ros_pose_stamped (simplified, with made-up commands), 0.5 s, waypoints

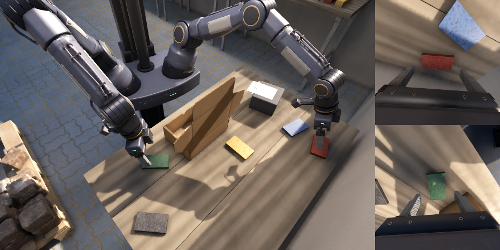R 462 -152 77, 9 19 -98, -91 41 0, 80. L 671 453 75, 28 20 -94, -58 81 0, 110. Base. Camera 863 -184 706, -56 26 -79, 43 90 -1
right_pose: {position: {x: 0.4621, y: -0.1522, z: 0.0765}, orientation: {x: -0.539, y: 0.836, z: 0.058, w: 0.088}}
right_gripper: {position: 0.0804}
left_pose: {position: {x: 0.6710, y: 0.4525, z: 0.0752}, orientation: {x: -0.301, y: 0.937, z: 0.055, w: 0.167}}
left_gripper: {position: 0.1100}
base: {forward: 0.0000, left: 0.0000, turn_left: 0.000}

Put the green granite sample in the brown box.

right_pose: {position: {x: 0.4680, y: -0.1394, z: 0.0174}, orientation: {x: -0.539, y: 0.836, z: 0.058, w: 0.088}}
left_pose: {position: {x: 0.6711, y: 0.4525, z: 0.0751}, orientation: {x: -0.301, y: 0.937, z: 0.055, w: 0.167}}
base: {forward: -0.0001, left: -0.0001, turn_left: 0.000}
